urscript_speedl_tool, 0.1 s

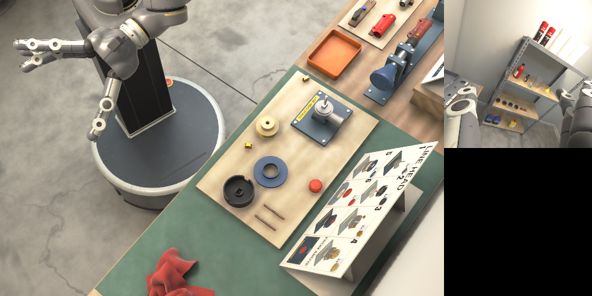R -359 915 573, -72 14 -68, -66 -45 60, 152, tips 0 -93 176, 30 124 158, 0 90 178, -30 124 158. Camera 1477, -5 89 44, 100 5 0

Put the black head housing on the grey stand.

speedl(in_tool([-0.108, -0.114, 0.122, 0.22, -0.07, -0.39]), a=5)
rq_move(0)
set_thumb([0.000, 0.000, 0.000])
set_index([0.000, 0.000, 0.000])
set_middle([0.000, 0.000, 0.000])
set_ring([0.000, 0.000, 0.000])
